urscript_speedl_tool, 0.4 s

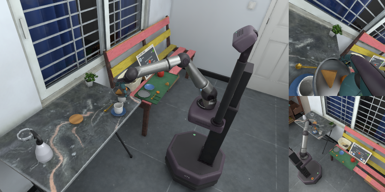R -109 863 1140, 0 100 0, -55 0 84, 96, tips 16 -24 117, 22 116 119, 5 115 120, -12 112 120, -28 107 100. Base. Camera 1771, 4 62 79, 100 -7 0

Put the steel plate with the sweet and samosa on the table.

speedl(in_tool([0.000, 0.000, 0.000, 0.00, 0.00, 0.00]), a=5)
rq_move(0)
set_thumb([0.000, 0.000, 0.000])
set_index([0.000, 0.000, 0.000])
set_middle([0.000, 0.000, 0.000])
set_ring([0.000, 0.000, 0.000])
set_little([0.000, 0.000, 0.000])
set_base([0.000, 0.229, 0.004])
